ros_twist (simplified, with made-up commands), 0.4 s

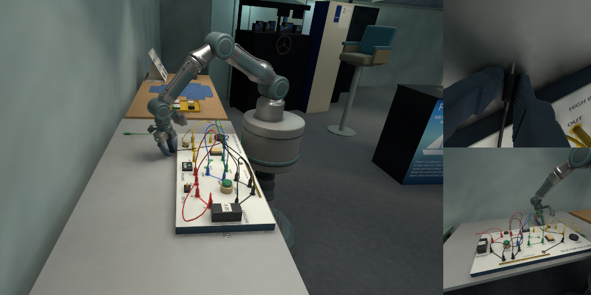R 458 372 14, -9 -32 -94, -25 -91 33, 18. Base. Camera 5 1490 629, 17 -88 -44, -97 -22 7

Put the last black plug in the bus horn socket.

twist: {linear: {x: 0.000, y: -0.001, z: -0.009}, angular: {x: 0.00, y: 0.00, z: 0.00}}
gripper: {position: 0.008}
cmd_vel: {linear: {x: 0.000, y: 0.000}, angular: {z: 0.000}}
